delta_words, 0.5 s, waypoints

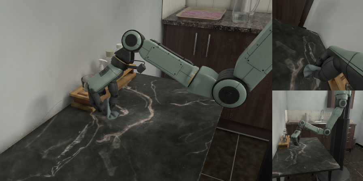R -114 472 733, 1 100 0, -94 1 -35, 1, tips 20 39 149, 31 58 150, 10 59 151, -13 52 67. Base. Camera 548, 0 47 88, 100 0 0

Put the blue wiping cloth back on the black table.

R left 113 down 11 away 20 tipnear 1 cw 13 tipleft 2 close 1t501523492i497491497m497489494r500499500 B500500500
